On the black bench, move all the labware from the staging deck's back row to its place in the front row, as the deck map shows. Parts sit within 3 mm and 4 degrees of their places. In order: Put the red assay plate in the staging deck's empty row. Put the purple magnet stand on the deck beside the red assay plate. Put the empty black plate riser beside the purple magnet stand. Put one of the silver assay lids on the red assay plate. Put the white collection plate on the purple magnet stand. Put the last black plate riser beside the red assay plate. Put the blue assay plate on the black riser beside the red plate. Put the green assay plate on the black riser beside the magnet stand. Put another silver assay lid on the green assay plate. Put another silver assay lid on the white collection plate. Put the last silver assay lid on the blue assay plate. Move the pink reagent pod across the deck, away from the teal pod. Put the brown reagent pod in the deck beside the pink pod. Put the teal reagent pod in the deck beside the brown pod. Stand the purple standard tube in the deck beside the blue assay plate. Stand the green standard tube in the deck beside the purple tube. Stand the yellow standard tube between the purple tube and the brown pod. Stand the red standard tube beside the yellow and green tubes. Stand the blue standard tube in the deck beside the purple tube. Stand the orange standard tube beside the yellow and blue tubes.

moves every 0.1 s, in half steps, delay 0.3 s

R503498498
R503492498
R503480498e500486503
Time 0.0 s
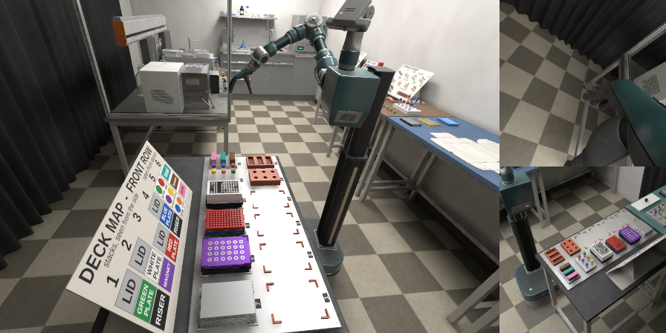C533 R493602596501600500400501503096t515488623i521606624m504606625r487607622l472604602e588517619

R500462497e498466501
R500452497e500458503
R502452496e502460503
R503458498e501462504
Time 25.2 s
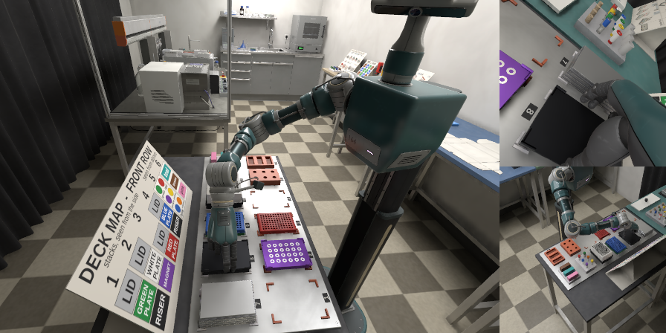C533 R493648356501600500512500401088t515495625i524599625m506599625r490540566l479539560e510599458

Rt501503500
R503500498t501504500i500497501
Rt500506501i500495501m500498500l500500499
Rt500516503i499490502m500492500r500501498l500500498
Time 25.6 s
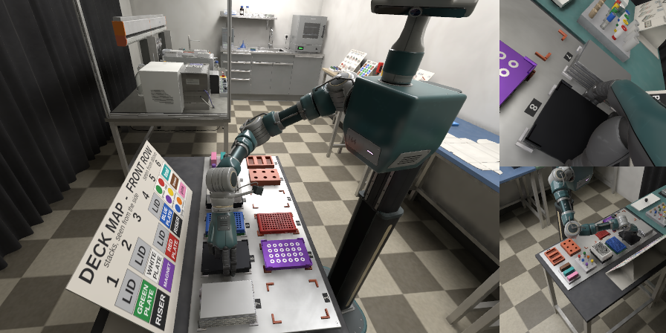C533 R493652356501600500512500401092t515493624i524601625m506599625r490540566l479539560e511601457

Rt501529503i499484502m500487500r500500497l501500497
Rt501537501i499481502m500484499r500500497
Ri499481502r500500497l501500497
Rr500500497
R502498499498500501500r500500497l500500498
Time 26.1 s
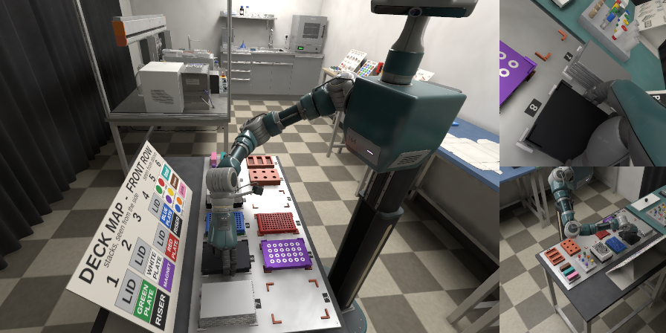C533 R493652356501600500512500401088t515494624i524599625m506596625r490540564l479539558e511601457

Rr500500497l500500498
hold
Rr500501498l500501498
R503490498
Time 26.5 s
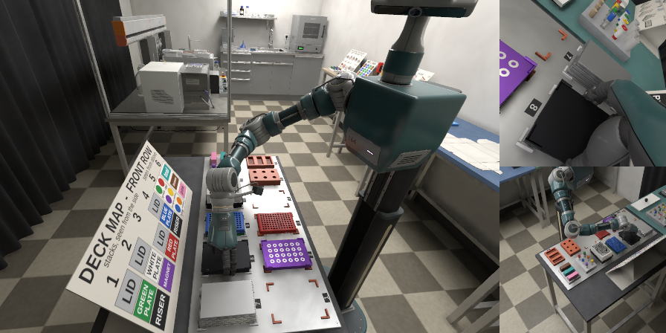C533 R493652356500600500512500401087t515495625i524599625m507596625r490540560l479539555e511601457

R503478498
R503458498t502536501r499501499l500501499
R508444497
R526432485
R546434471r500501499l500501499
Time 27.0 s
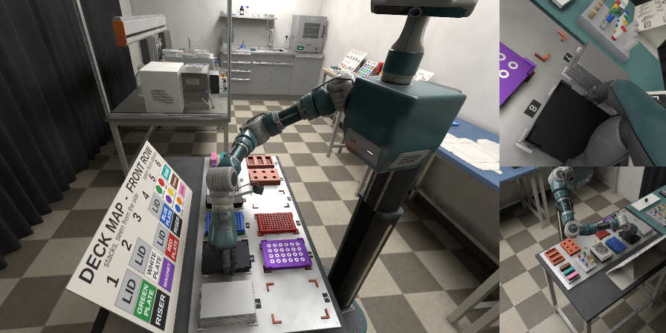C533 R493651355500600500512500401087t514495625i524599625m507596625r490541558l479540552e511600457

R572452456
R588474446
R596490445
R596494445
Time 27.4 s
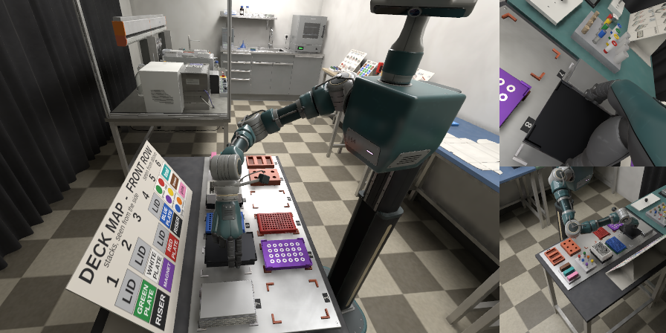C533 R498639353500600500512500401087t514495625i524599625m507596625r490542557l478541552e509597457

R596498445
R596500445
R592510445e515520438
R586524450e518524442
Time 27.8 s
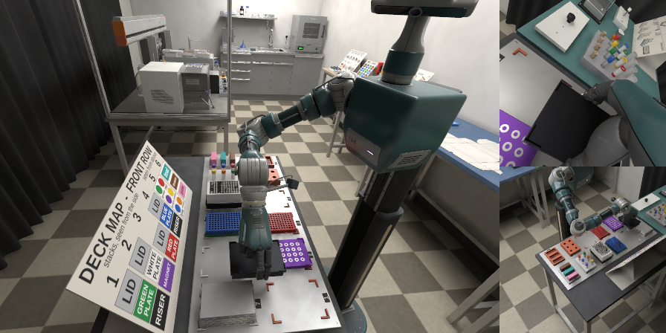C533 R516636342500600500511500401087t515495625i524599625m507596625r490542556l478542551e509600447

R567538462e523528459
R546546474e524528476
R524544489
R512536496
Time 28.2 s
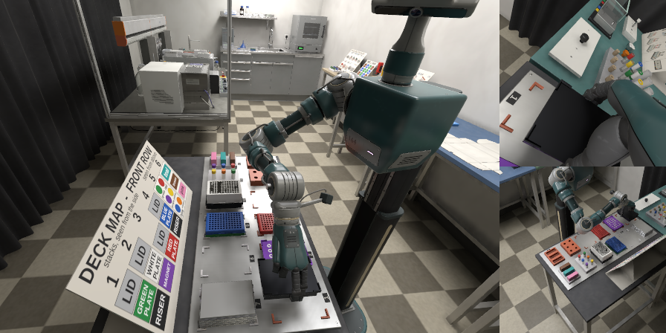C533 R534638331500600500512500401087t515495625i524599625m507596625r490542556l478542551e512604434

R504518499
hold
hold
hold
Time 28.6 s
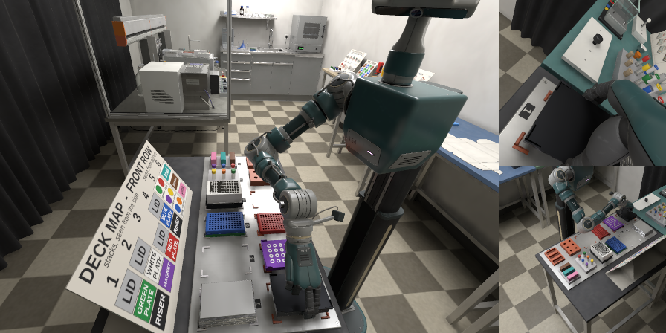C533 R541647328500600500511500401087t515495625i524599625m507596625r490542556l478542551e517609431

hold
hold
R501496502
hold
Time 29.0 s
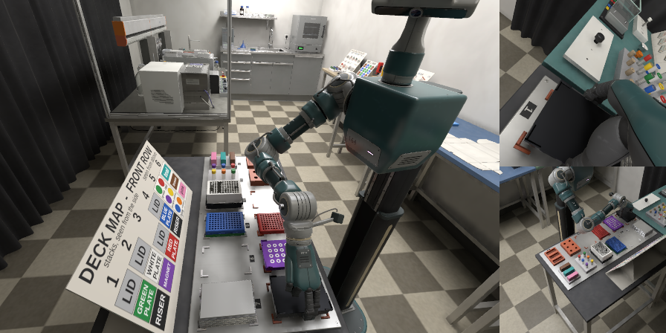C533 R541648328500600500511500401087t515495625i524599625m507596625r490542556l478542551e517610431

hold
hold
R502504499
R500510500
R501514502500502500500
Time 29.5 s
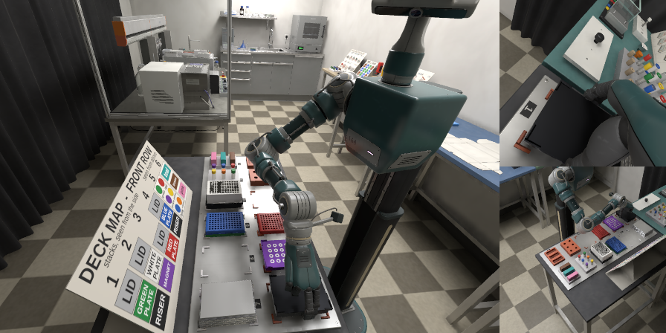C533 R541648328500600500511500401087t515495625i524599625m507596625r490542556l478542551e517610432

R501512502
R503510500
R502506499
hold
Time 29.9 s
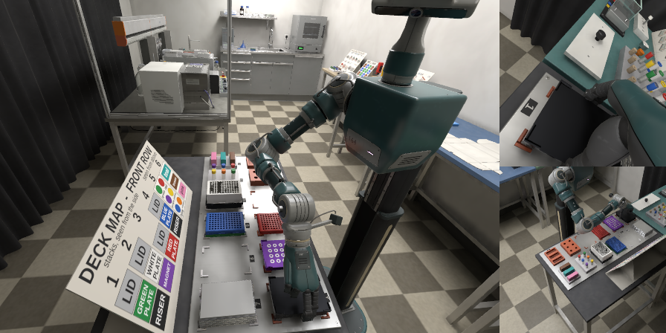C533 R540650328501600500511500401087t515495625i524599625m507596625r490542556l478542551e517610432

R502502499
hold
hold
R502498499
hold
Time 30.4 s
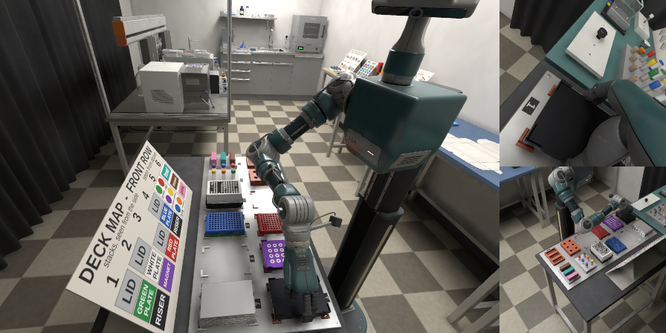C533 R540652328501600500511500401087t515495625i524599625m507596625r490542556l478542551e518611432

hold
hold
R502498499500500500500
hold
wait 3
